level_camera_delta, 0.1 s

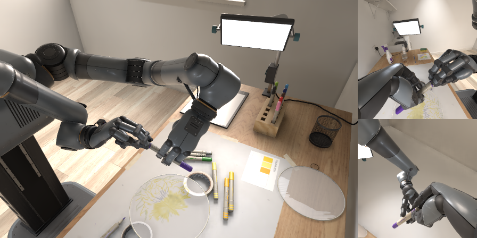R -97 444 436, 89 37 -27, 35 -93 -12, 3, tips 17 36 123, 24 56 125, 6 55 124, -13 41 58. L -45 462 418, -47 87 16, 32 0 95, 11, tips 17 -32 124, 25 -59 125, 6 -59 125, -13 -41 61. Camera 686, -1 64 76, 100 2 0

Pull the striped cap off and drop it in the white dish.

R500500500500500500497t503520492i499487495m500490495r500501499 L500500500500500500489t499495499i500502499m500502499r500500500
